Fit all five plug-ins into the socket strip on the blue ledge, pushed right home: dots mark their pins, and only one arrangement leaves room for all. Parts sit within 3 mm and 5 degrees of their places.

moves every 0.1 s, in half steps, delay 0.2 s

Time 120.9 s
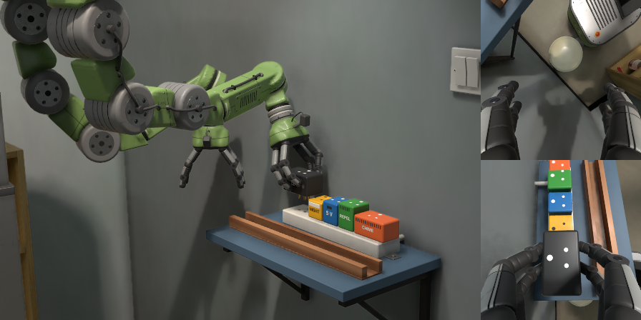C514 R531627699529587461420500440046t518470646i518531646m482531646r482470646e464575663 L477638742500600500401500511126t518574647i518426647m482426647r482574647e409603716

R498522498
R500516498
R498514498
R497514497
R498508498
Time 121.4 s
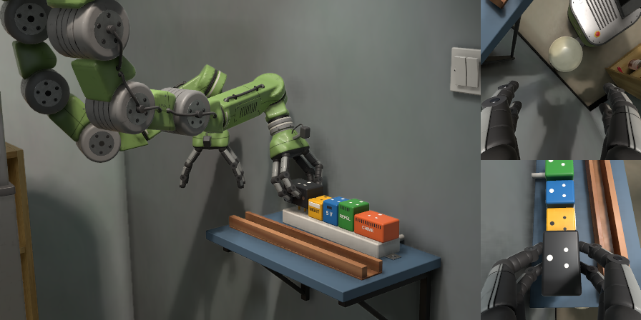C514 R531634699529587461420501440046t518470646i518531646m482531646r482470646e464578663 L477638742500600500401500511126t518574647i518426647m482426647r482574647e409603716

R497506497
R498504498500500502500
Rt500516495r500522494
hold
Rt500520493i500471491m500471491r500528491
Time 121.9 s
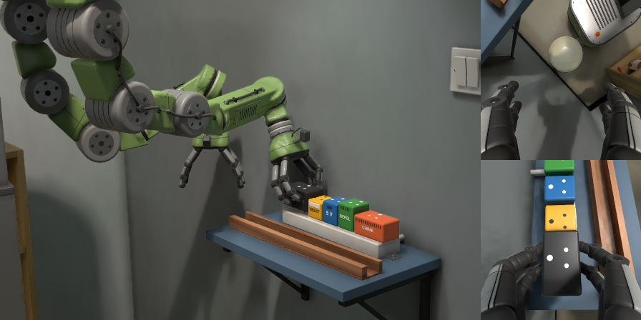C514 R531636699529587462420501440046t518470646i518531646m482531646r482470646e464578663 L477638742500600500401500511126t518574647i518426647m482426647r482574647e409603716

R497510497t500531487i500456481m500456481r500543481
R497520497t500536483i500450474m500450475r500548475
R497528497m500450474r500548474
R497530497i500449474r500548475
R497524497
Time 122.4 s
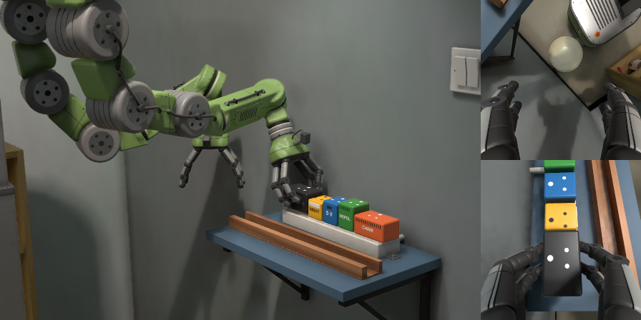C514 R531637699529588462420501440044t518471645i518531646m482531646r482471646e464579663 L477638742500600500401500511126t518574647i518426647m482426647r482574647e409603716

R495520497
R495510497
R495500497
R495498497
hold
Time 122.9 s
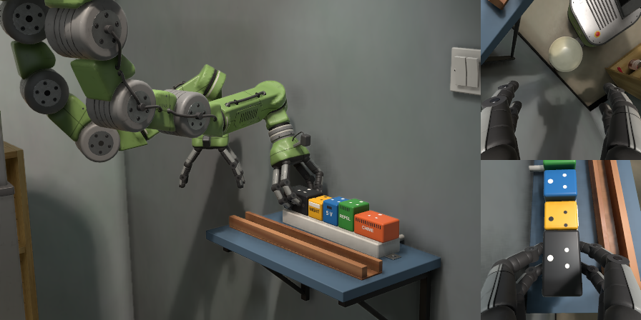C514 R532638699529588461420500440044t518471645i518532646m482531646r482471645e464579664 L477638742500600500401500511126t518574647i518426647m482426647r482574647e410603716

hold
Rt500527490i500460484m500460484r500538484
R496496499t500510498i500485497m500485497r500514497
Rt500499500i500500501m500500501r500500501
R498492498t500499500i500501500m500501500r500499500
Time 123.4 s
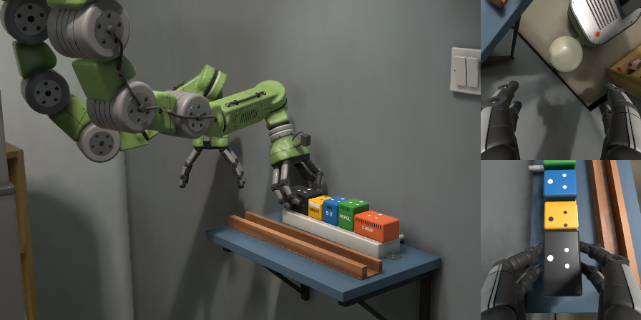C514 R532638699529588462420500440045t518471645i518532646m482531646r482471646e464579663 L477638742500600500401500511126t518574647i518426647m482426647r482574647e409603716

R497474497t500499500i500502500m500502500r500499500
R497452497t500499499i500502499m500502499r500499499
R493428497t500495500i500505500m500505500r500495500
R489410494t500488500i500510500m500510500r500487500
R477398489t500484501i500515500m500515500r500481500
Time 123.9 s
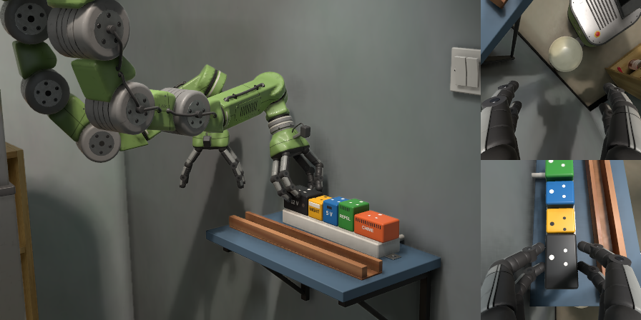C514 R531631699529588462420500440051t518468645i518534646m482534646r482467646e464577663 L477638742500600500401500511126t518574647i518426647m482426647r482574647e409603716

R462400484t500485501i500515500m500515500
R440430476i500510500
R426464471t500495500r500497500
R435490473
R451498480
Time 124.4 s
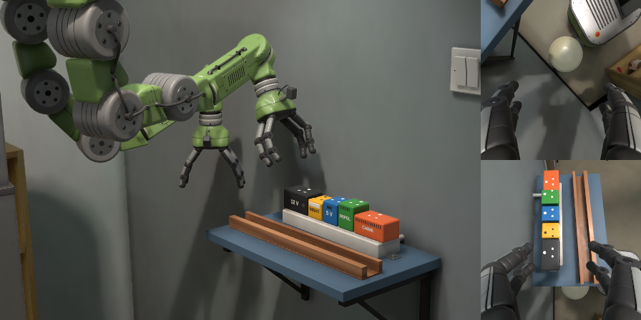C514 R521610695529588463420501440086t518449647i518551647m482551647r482448646e458569659 L477638742500600500401500511126t518574647i518426647m482426647r482574647e409603716

R473502489
hold
R498500498
hold
hold
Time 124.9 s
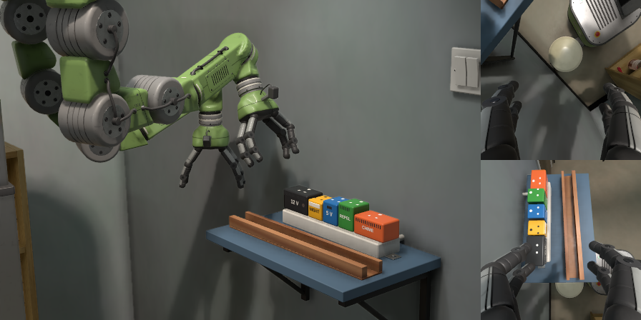C514 R513609692529588462420500440088t518448646i518552647m482552647r482448647e451569654 L477638742500600500401500511126t518574647i518426647m482426647r482574647e410603716

hold
hold
hold
hold
hold
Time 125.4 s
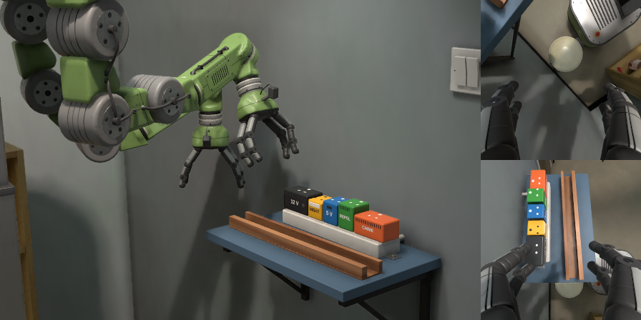C514 R513609692529588462420500440088t518448646i518552647m482552647r482448647e451569654 L477638742500600500401500511126t518574647i518426647m482426647r482574647e409603716

R500498498
hold
hold
hold
hold
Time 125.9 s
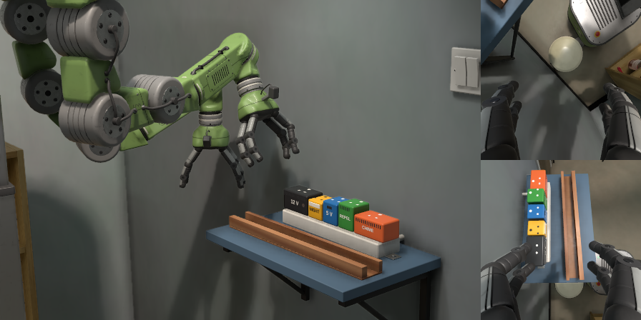C514 R513609692529588462420500440088t518448646i518552647m482552647r482448647e452569654 L477638742500600500401500511126t518574647i518426647m482426647r482574647e409603716

done
